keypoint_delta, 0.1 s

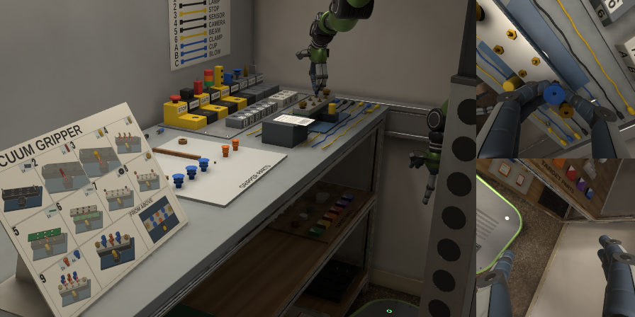R 610 719 1706, -14 87 48, -4 -49 87, 126, tips 0 -75 146, 12 74 147, -12 74 147. L 290 462 1994, 2 100 -6, -25 6 97, 17, tips 0 18 145, 12 -16 147, -12 -17 146. Base. Camera 1440, 0 35 94, 100 -1 0

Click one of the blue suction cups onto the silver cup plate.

R500500500t500500500i500500500m500500500 L500508499504498486496500515t500493498i500507498m500505499 B500500500
